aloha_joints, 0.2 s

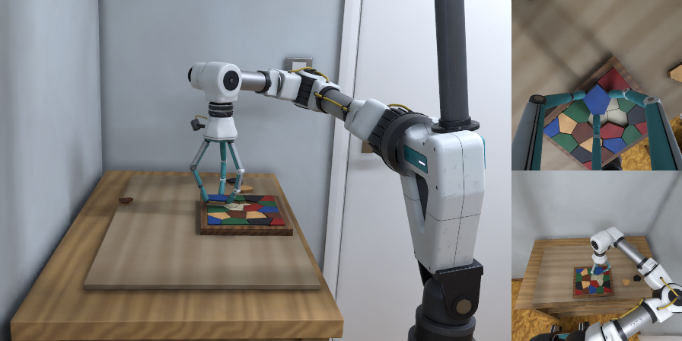R joints 128 71 -107 109 -79 96 20, 476 -320 53, -1 0 -100, -95 -30 0, 53, tips 0 -33 199, 29 17 199, -29 16 200. Torso joints 214. Base. Camera 550 1040 476, -12 -96 -25, -99 11 4
[2.239, 1.241, -1.872, 1.902, -1.371, 1.679, 0.344, 0.30, 0.000, -0.033, 0.199, 0.029, 0.017, 0.199, -0.029, 0.016, 0.200, 0.214, 0.000, 0.000, 0.000]

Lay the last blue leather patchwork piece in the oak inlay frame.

[2.233, 1.250, -1.873, 1.910, -1.379, 1.666, 0.352, 0.22, 0.000, -0.029, 0.199, 0.024, 0.014, 0.199, -0.023, 0.013, 0.198, 0.214, 0.000, 0.000, 0.000]
